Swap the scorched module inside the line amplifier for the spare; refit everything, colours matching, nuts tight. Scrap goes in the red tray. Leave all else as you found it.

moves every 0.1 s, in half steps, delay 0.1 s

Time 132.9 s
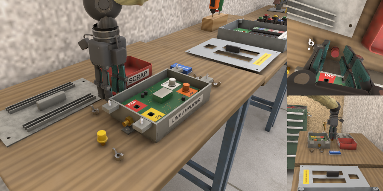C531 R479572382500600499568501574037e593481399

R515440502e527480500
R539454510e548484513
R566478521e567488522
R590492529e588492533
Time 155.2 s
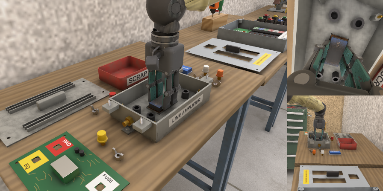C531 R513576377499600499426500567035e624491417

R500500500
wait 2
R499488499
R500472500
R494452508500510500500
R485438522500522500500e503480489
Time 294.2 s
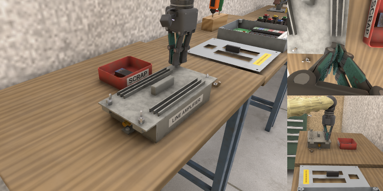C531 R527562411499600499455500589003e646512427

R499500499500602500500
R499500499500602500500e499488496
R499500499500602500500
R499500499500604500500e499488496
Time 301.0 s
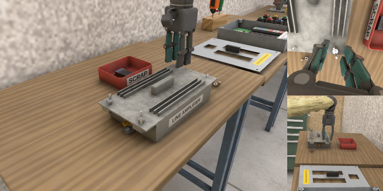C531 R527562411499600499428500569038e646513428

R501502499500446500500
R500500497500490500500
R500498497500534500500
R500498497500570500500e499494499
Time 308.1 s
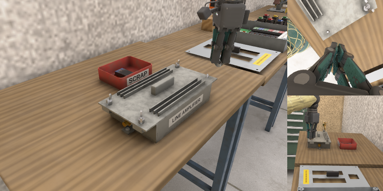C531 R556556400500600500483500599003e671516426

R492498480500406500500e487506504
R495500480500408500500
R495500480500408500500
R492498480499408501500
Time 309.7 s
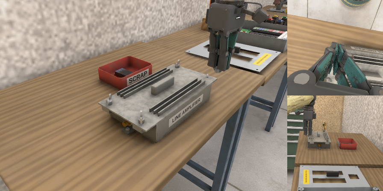C531 R551556388500600499424499435003e663516428

R493502507
R485506516
R481508521
R481510523
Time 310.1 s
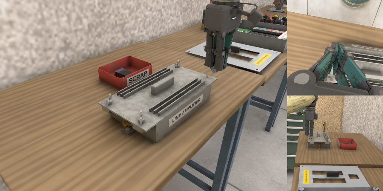C531 R549557391500600499424499435003e662516428

R487510515
R493510507
R497510503
R499512501
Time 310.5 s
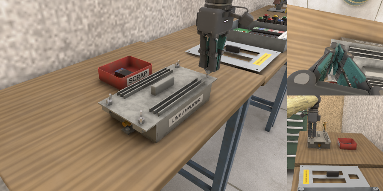C531 R546559394500600499424499435003e660517428

R500512500
R500512497
R500508497
hold
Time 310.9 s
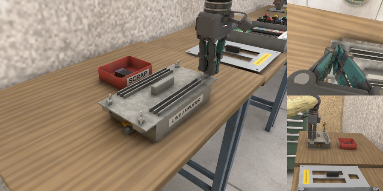C531 R546562394500600499424499435003e661517428

R500502497
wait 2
R500502497500520500500e499506501
R500502497500544500500
R500502497500570500500
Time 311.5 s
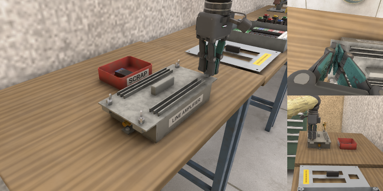C531 R546562394500600500417499444003e661518428

R500502497500590500500
R500502497500600500500e501496499
R500502497500602500500
R500502497500602500500
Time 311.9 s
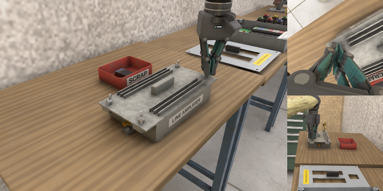C531 R546562394499600500401499517003e661516428

R500502497500602500500e500492497
R500502497500602500500
R499504499500600500500
R499504499500602500500e500490497
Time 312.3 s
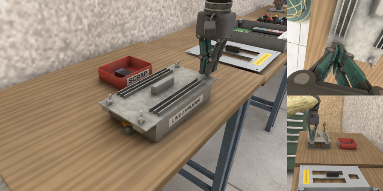C531 R546562394499600500441500580003e662513427

R499504499500602500500
R499504499500600500500
R499504499500600500500e500492497
R499504499500600500500
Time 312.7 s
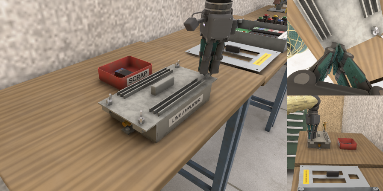C531 R546562394499600500513500599003e662511426

R499504499500600500500
R499504499500602500500e503490497
R499504499500602500500
R499504499499602501500e502490496
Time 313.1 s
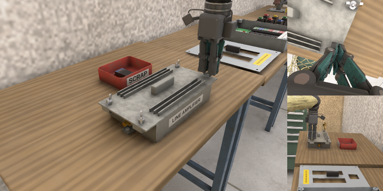C531 R546562394500600500578500563003e662508425

R499504499500600500500
R499504499500600500500e502490496
R499504499500598500500
R499504499500580500500
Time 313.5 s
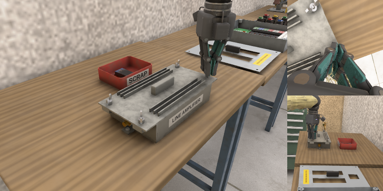C531 R546562394500600500600500494003e662505424

R499502499500556500532e501494499
R499502499500510500500
R499500499500466500500
R500496497500430500500
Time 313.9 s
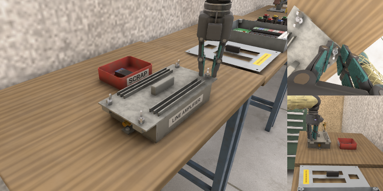C531 R546562394500600500599500483039e662505424

R500494497500406500500e500514506
R500496500500400500500
R500500500500398500500e498518507
R501498499500398500500
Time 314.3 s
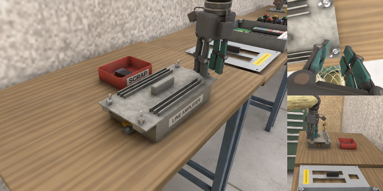C531 R546562394500600500584501554038e662508425

R500498500500398500500e497516506
R499498499500398500500
R499500499500396500500
R500500500500396500500e498514504
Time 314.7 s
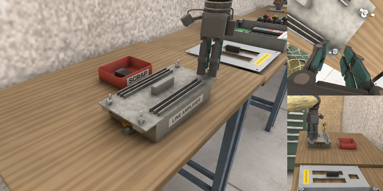C531 R546561394500600499531501595038e662510426

R501498499500398500500
R499500499500398500500e498512504
R499498499500398500500
R500500497500398500500e496514504
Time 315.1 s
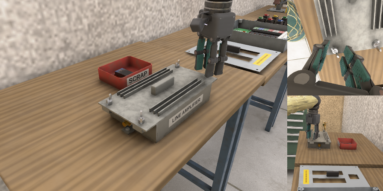C531 R546561394500600499446500584038e661513427

R500502497500400500462
R500504500500418500500
R500502500500446500500
R499500499500492500500
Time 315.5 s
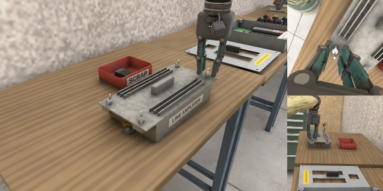C531 R546562394500600499408500539004e661515428

R500498497500534500500e500500500
R500498497501570501500
R500498497500594500500e501496499
R500498497500602500500
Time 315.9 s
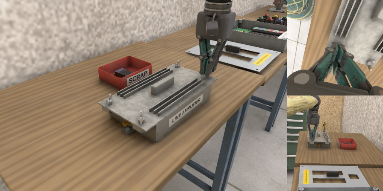C531 R546562394499600500428500569003e661514427

R500498497500602500500
R499498499500602500500
R499498499500604500500e500490497
R499500499500604500500
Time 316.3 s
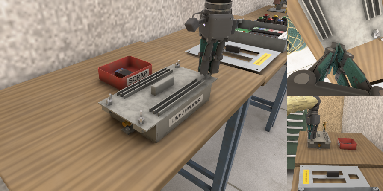C531 R546562394499600500498500600003e662511426

R500500497500602500500
R500500497500604500500e502488496
R500500497500602500500
R500500497500604500500e502490496
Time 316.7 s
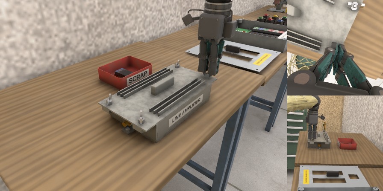C531 R546562394500600500576500565003e662508425

R499500499500602500500
R499500499500602500500e502488496
R500500497500600500500
R500500497500582500500
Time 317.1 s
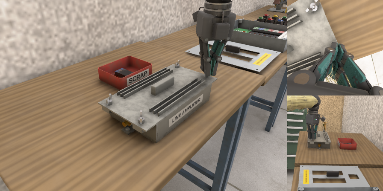C531 R546562394500600500600500503003e662506425

R500498497500560500500e500494497
R500498497500532500500
hold
hold
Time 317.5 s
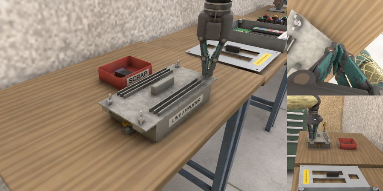C531 R546562394500600500594500466003e663504424

R499498499500478500532
R499496499500452500500
R499496499500426500500e500512506
R501496499500406500500
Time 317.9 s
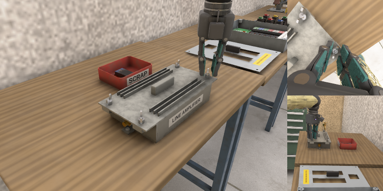C531 R546561394499600500600501499039e662506424

R500498500500400500500
R499498499500398500500e497516506
R500500497500396500500
R500500500500398500500e497516506
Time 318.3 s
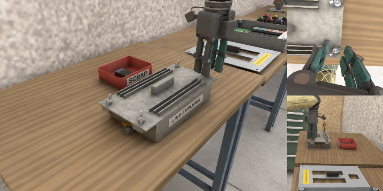C531 R546561393499600500578501562038e662508425

R500498500500398500500
R500500500500396500500
R500500500500396500500e497516506
R500498500500396500500
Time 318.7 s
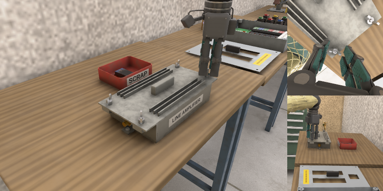C531 R546561394500600499511501599038e662510426

R499500499500398500500
R500500497500398500500e497512503
R500502497500398500500
R500504500500400500462
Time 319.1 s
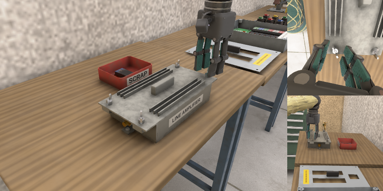C531 R546562394500600499431501572038e661514427

R500502500501418501500e498514504
R500502497501446501500
R500502497500490500500
R499502499500536500500
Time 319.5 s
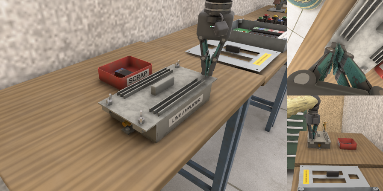C531 R546562394499600500408500540003e661516428

R499502499500572500500
R499502499500594500500e500492497
R500502497500604500500
R500502497500606500500
